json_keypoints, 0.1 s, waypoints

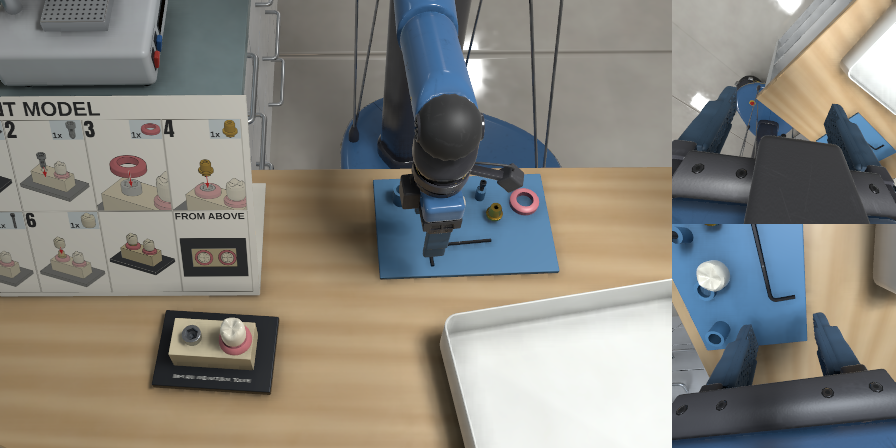R 371 -403 93, 0 -1 -100, 88 -47 0, 58. L 638 -2 267, 0 0 -100, 0 -100 0, 94. Base. Camera 758 -809 1039, -42 28 -86, 56 83 -1
{"right": {"points": [370.8, -401.6, 212.7, 336.3, -384.4, 92.5, 405.3, -421.1, 92.8]}, "left": {"points": [637.8, -1.8, 386.8, 637.7, -58.6, 266.8, 637.8, 55.4, 266.9]}, "base": [0.0, 0.0, 0.000]}

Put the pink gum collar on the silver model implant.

{"right": {"points": [376.1, -319.2, 200.9, 340.8, -302.3, 80.9, 410.6, -337.6, 80.9]}, "left": {"points": [637.8, -2.1, 386.6, 637.8, -59.0, 266.5, 637.8, 55.0, 266.6]}, "base": [0.0, -0.3, 0.000]}
